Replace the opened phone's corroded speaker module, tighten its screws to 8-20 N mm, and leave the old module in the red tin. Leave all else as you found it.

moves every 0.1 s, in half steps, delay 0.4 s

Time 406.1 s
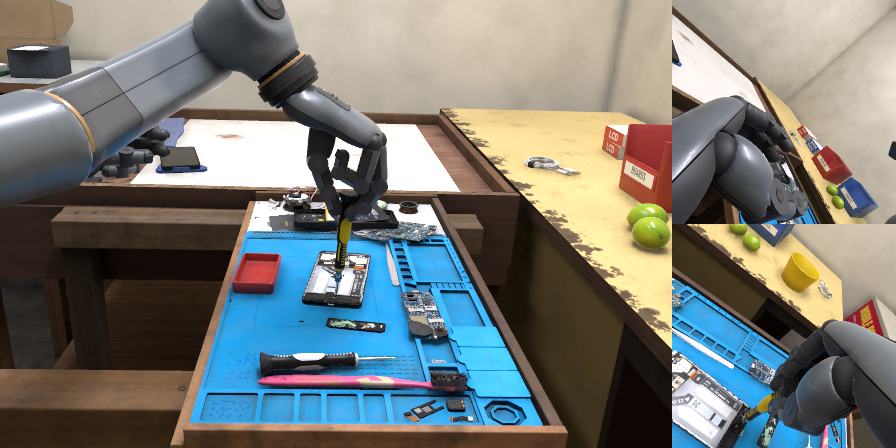C521 R507554413500600498597499474004t517536623i524557625m506554625r486543556e433526346 L447544435600501495495505400043t517483624i526424625m506424625r487460567e388468440

R498504497500558500500
R498502497500536500500e476462557
R497502500500514500500
hold
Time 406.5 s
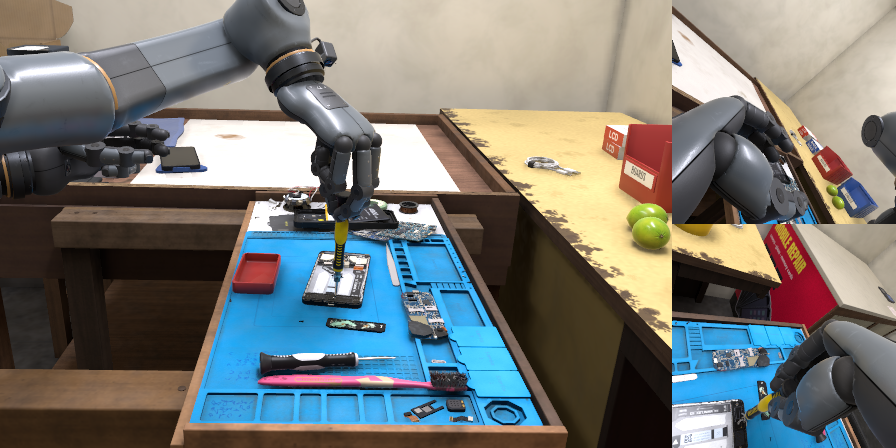C521 R506554412499600497564499423004t516535623i524557625m506554625r486543556e430517365 L447544435600501495495505400043t517483624i526424625m506424625r487460567e388468440

R502502499500500500500
hold
hold
R500496500
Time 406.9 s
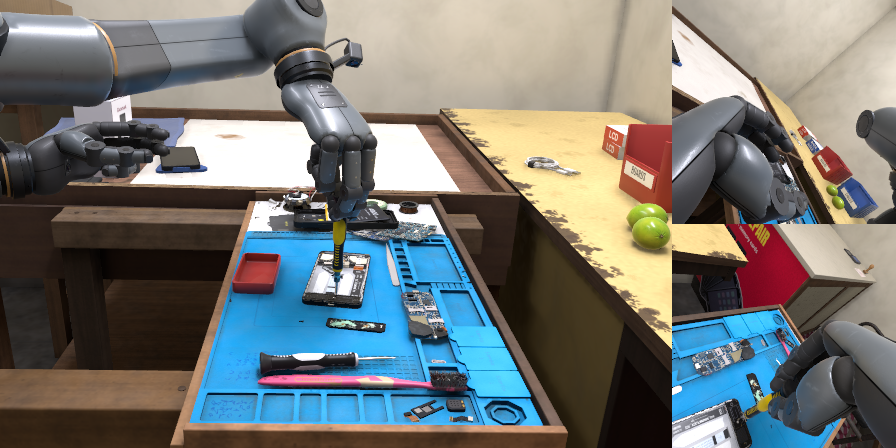C521 R506554412499600498550499414004t516535623i524557625m506554625r486543556e426512373 L447544435600501495495505400043t517483624i526424625m506424625r487460567e388468440

R500492500500496500500
R500492500500476500500
R498496501500454500500e528554429
R500498497500444500500e520562428
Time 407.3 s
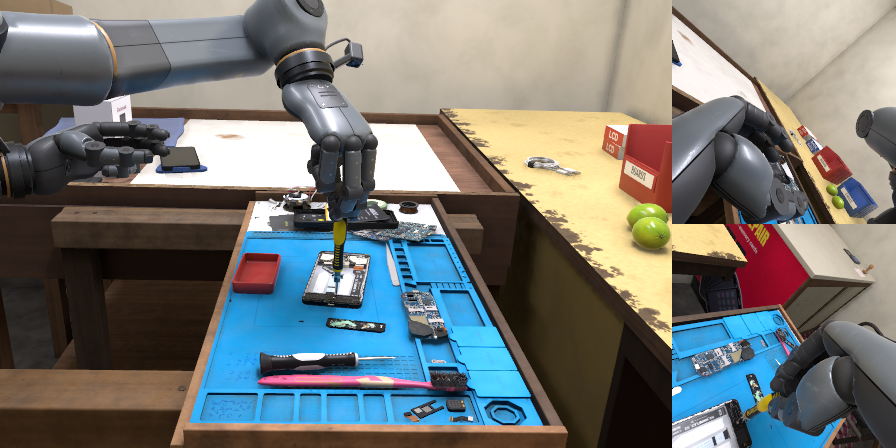C521 R506554412499600497550499414004t516535623i524557625m506554625r486543556e426511373 L447544435600501495495505400043t517483624i526424625m506424625r487460567e388468440

R502496499500434500500
R501498502500416500500
R500500503500398500500
R497500502500390500500e503538398
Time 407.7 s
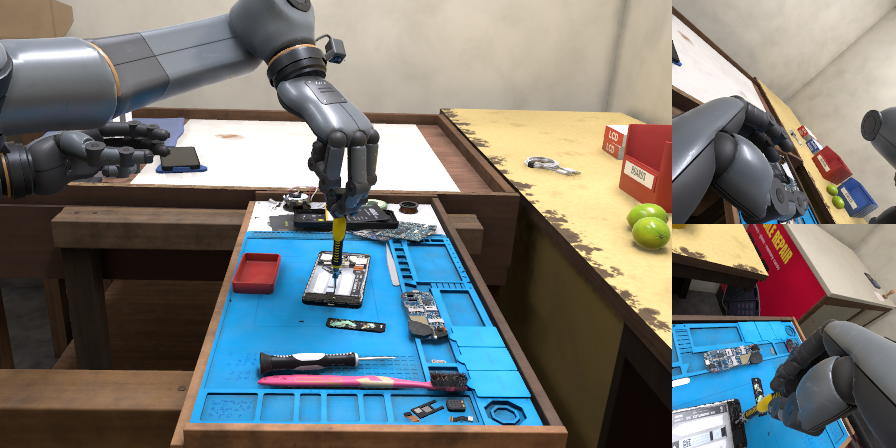C521 R506553412499600497573499431004t516535623i524557625m506554625r486543556e431520361 L447544435600501495495505400043t517483624i526424625m506424625r487460567e388468440

R497498502500388500500
R497500505501388502500
R497498505501388502500
R497500502503390500500
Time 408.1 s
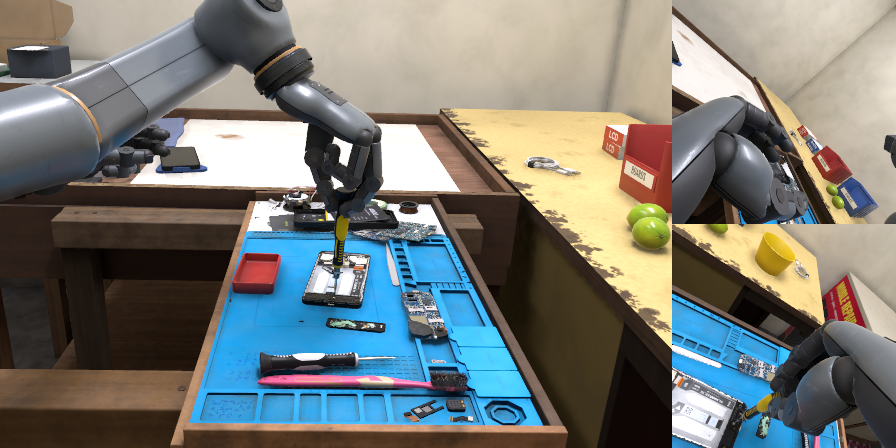C521 R506553412501600497600499495004t516535623i524557625m506554625r486543556e433529341 L447544435600501495495505400043t517483624i526424625m506424625r487460567e388468440

R497500502503390500500
R497500502501388502500
R498496504501392502500
R497496505501410502500
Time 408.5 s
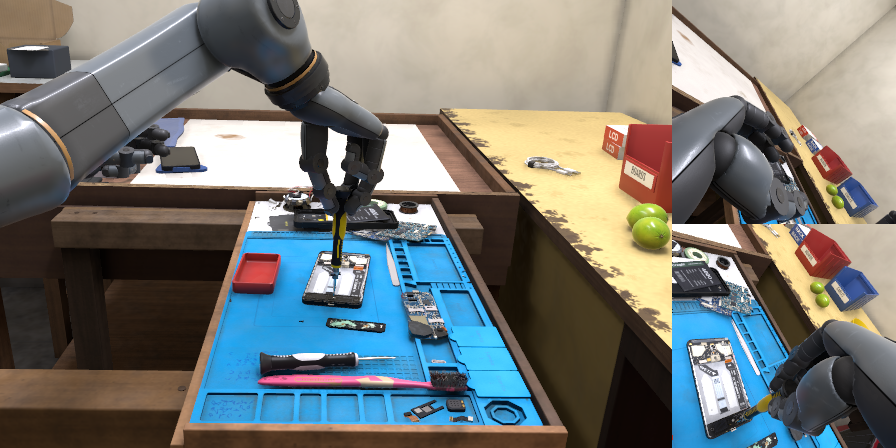C521 R505553413503600498571499570004t516535623i524557625m506554625r486543556e434529328 L447544435600501495495505400043t517483624i526424625m506424625r487460567e388468440

R497498502501426502500
R497498500500434500500
R496498501500458500500
R497498502500482500500
